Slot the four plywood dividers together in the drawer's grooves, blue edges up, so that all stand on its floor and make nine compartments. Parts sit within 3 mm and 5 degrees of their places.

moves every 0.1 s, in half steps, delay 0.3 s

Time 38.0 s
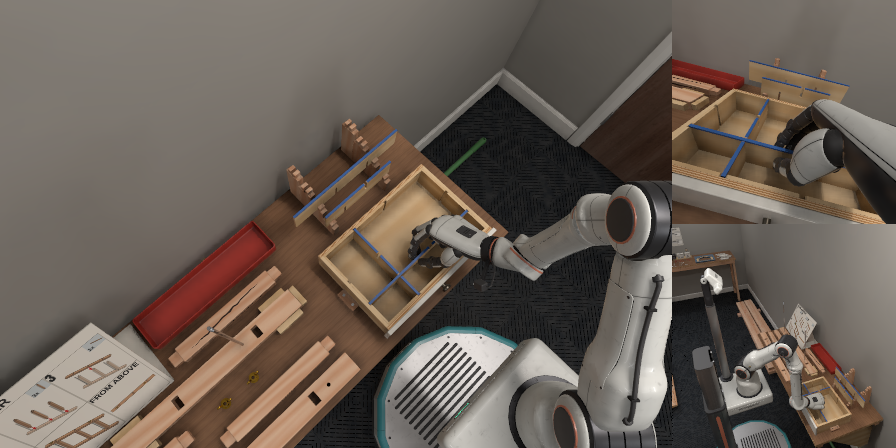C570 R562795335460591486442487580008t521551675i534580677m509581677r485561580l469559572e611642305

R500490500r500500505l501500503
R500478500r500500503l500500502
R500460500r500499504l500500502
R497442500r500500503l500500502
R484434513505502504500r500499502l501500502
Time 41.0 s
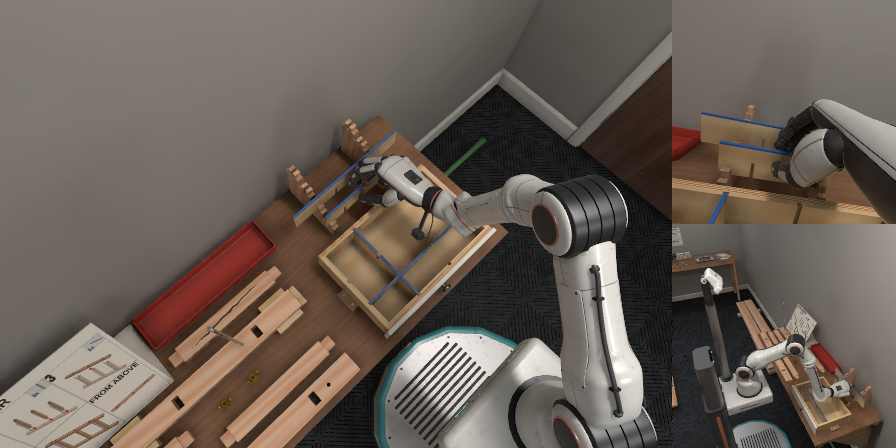C570 R524783378439579512457455578022t521545677i534588678m509588678r486557594l469556585e591653310

hold
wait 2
Rt500505500i500496500m500495500
hold
Rt500505500i500495500m500495500
Rt500504500i500495500m500495500
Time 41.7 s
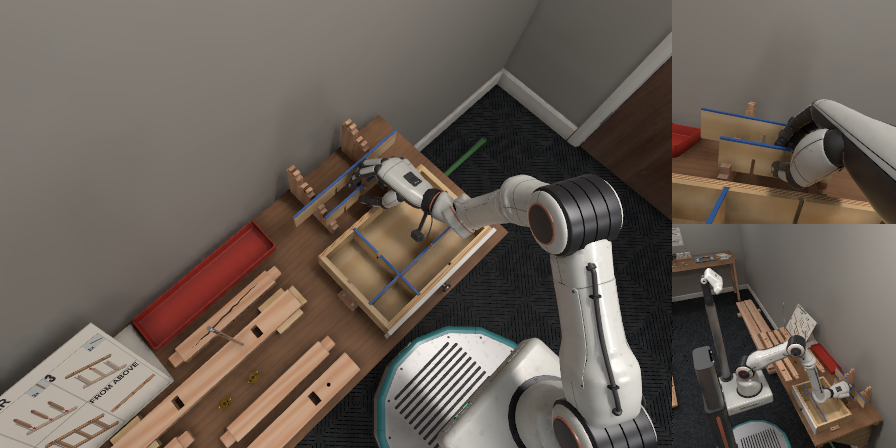C570 R524784378439579512457455578021t521545677i534588678m509588678r486557594l469556585e590655311

Rt500504500i500495500m500495500
Rt500504500i500495500m500495500
Rt500499500i500495500m499500500
Rt500505498i499498499m499497498
Rt502518494i498493497m499492496r500501497l501500497
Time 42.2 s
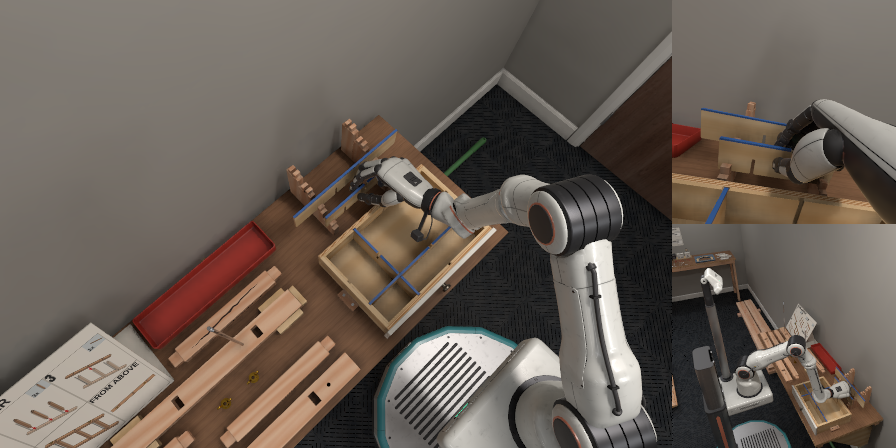C570 R524784378439579512457455578007t521552677i534580678m509580678r486557594l469556585e590655311

Rt503530489i497489495m499487494r500500496l501501496
Rt504532487i497486494m499485493r500500496
R500494500498500499500r500500496l501501496
R500490500495498496500r500500496
R499486502492496494500r500501496l501501497
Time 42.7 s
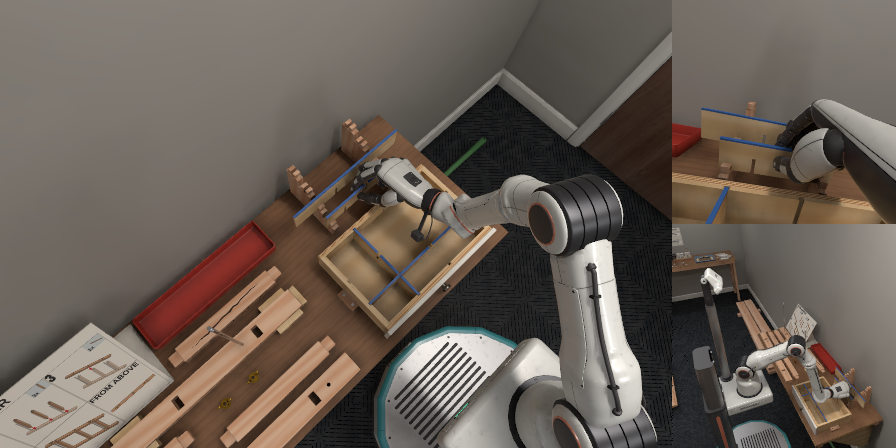C570 R524784377439579512457455578002t521555676i533577677m508578678r486557590l470556581e590655311

R499484502492496491500t504530488r500501496l500501497
R500482500490496490500
R501478498489496489500r500501496l500501497
R504472498487494487500
R505464494484494488500r500501497l500501497
